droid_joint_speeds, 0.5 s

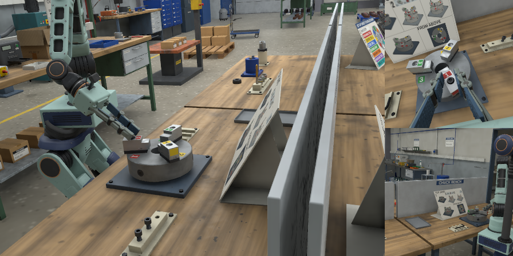R joints 55 19 -21 134 95 49 37, 333 -376 149, 76 -18 -63, -21 -98 2, 28. Torso joints 327. Base. Camera 702 -1385 540, -16 92 -35, 99 14 -7

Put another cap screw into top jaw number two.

[0.00, 0.24, 0.01, -0.47, -0.02, -0.05, 0.35, 0.77, 0.000, 0.000, 0.000, 0.000]
